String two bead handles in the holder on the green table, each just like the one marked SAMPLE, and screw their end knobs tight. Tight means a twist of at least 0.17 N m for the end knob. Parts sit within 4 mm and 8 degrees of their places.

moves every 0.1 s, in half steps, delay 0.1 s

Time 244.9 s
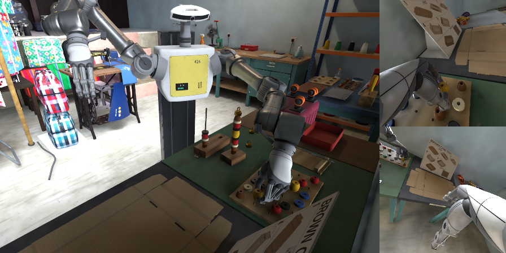C526 R417555435500600500535500406104t509490633i525612635m507613635r489613631e379483538 L554618378464593503509500600012t516470622i518430623m507453575r489457567e592570489

L495428520500494500500t500493498m500500497r500499497e529466509
L490412535500490500500e545460517
L485402550500488500500t500493498m500500497r500499497
L479402563500488500500
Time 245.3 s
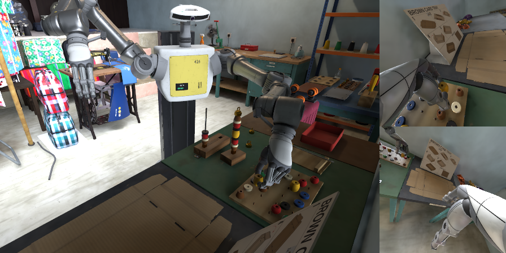C526 R417555435500600500535500406104t509490633i525612635m507613635r489613631e379483538 L553604381464593501504500600012t516469622i518430623m507453571r489456563e599563491

L475408575500488500500
L472414582502488501500t500493499m500499498r500498499
L470420586502488501500
L469426589502488501500t500493498
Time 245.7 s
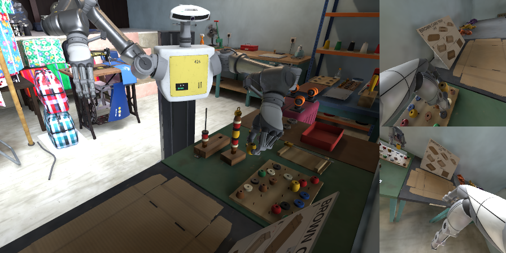C526 R417555436500600500535500406104t509490633i525612635m507613635r489613631e379483538 L549587393465594497496501600012t516469622i518430623m507453569r489455561e610556498

L466432595502488501500e532460526
L464436598502490501500
L464442603502490501500
L463450604502488501500
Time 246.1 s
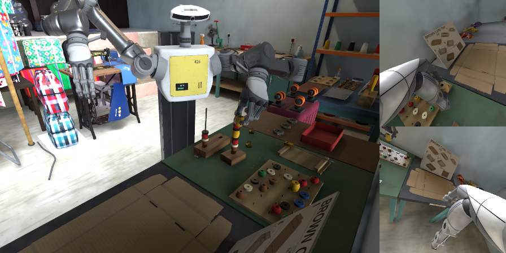C526 R417555436500600500535500406104t509490633i525612635m507613635r489613631e379483538 L542573411465593494486501599012t516469622i518430623m507452568r489454561e617548504

L460462607502488501500t500494499i501507498
L459472609504488500500t500494499
L454490600504490500500t500494499
L451510583503490499500t500494498e487484489
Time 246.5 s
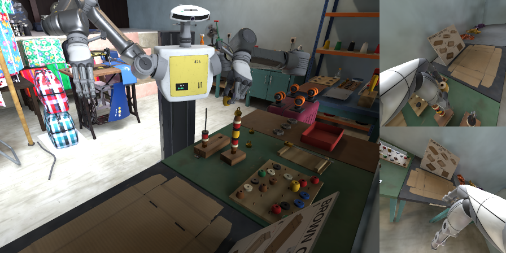C526 R417555436500600500535500406104t509490633i525612635m507613635r489613631e379483538 L533563435465593490476501597012t516469622i518430624m507452568r489454561e620543507

L454522554503492499500t500493498e481498480
L466522526e477506478
L478518509502498501500t500493498e485510484
L492510503502500501500t500493498
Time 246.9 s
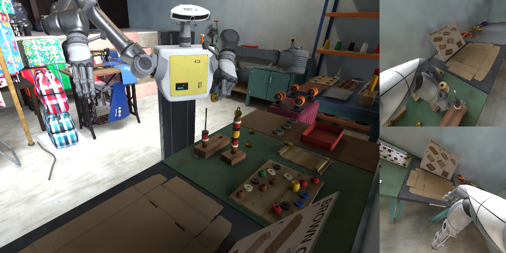C526 R416555436500600500535500406104t509490633i525612635m507613635r489613631e379483538 L524566447466593489470501596012t516469622i518430624m507452568r489454561e617542504

L499500502t500493498
Lt500494498
Lt500494498
Lt500494498
